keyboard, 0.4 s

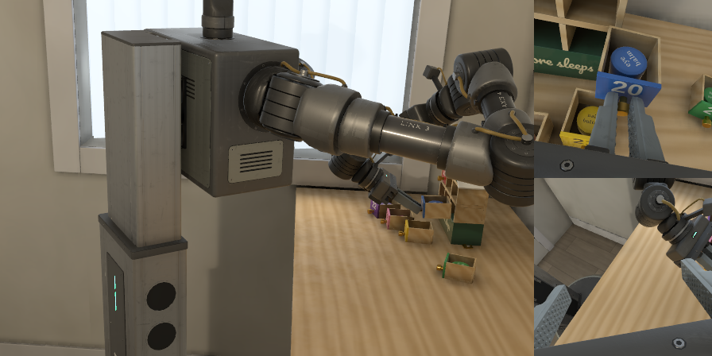R 292 364 1369, -49 62 62, 79 1 61, 110. L 397 593 1559, 85 51 -12, -14 0 -99, 12. Base. Camera 693, 1 32 95, 100 -4 0

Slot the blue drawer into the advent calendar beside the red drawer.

L> a12 r20 w75 q4 x12
